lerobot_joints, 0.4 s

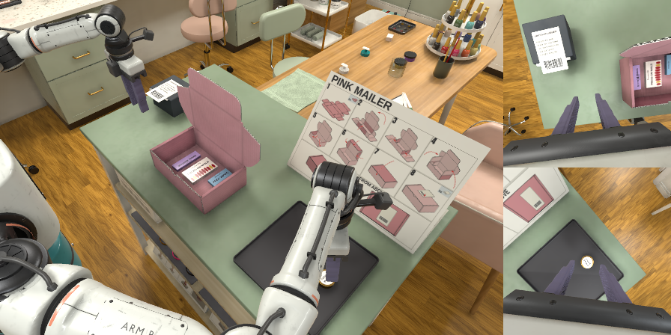R joints 80 70 -77 87 79 -91 71, 486 -486 93, 8 -11 -99, -82 -58 0, 61. L joints 83 40 -73 88 83 -101 42, 525 227 135, 4 0 -100, -8 -100 0, 40. Torso joints 387. Base. Camera 107 -594 776, 51 45 -74, 66 -75 0
{"right_j1.pos": 79.5, "right_j2.pos": 69.9, "right_j3.pos": -76.6, "right_j4.pos": 87.4, "right_j5.pos": 78.7, "right_j6.pos": -91.0, "right_j7.pos": 71.4, "right_grip.pos": 48, "left_j1.pos": 83.4, "left_j2.pos": 40.1, "left_j3.pos": -72.6, "left_j4.pos": 88.3, "left_j5.pos": 82.6, "left_j6.pos": -101.2, "left_j7.pos": 41.6, "left_grip.pos": 32, "t1.pos": 386.9, "forward.pos": 0.0, "left.pos": 0.0, "turn_left.pos": 0.0}

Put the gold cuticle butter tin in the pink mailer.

{"right_j1.pos": 76.7, "right_j2.pos": 69.7, "right_j3.pos": -77.3, "right_j4.pos": 87.2, "right_j5.pos": 77.7, "right_j6.pos": -87.7, "right_j7.pos": 71.8, "right_grip.pos": 48, "left_j1.pos": 83.4, "left_j2.pos": 40.0, "left_j3.pos": -72.6, "left_j4.pos": 88.2, "left_j5.pos": 82.6, "left_j6.pos": -101.2, "left_j7.pos": 41.6, "left_grip.pos": 32, "t1.pos": 386.8, "forward.pos": 0.0, "left.pos": -0.1, "turn_left.pos": 0.0}
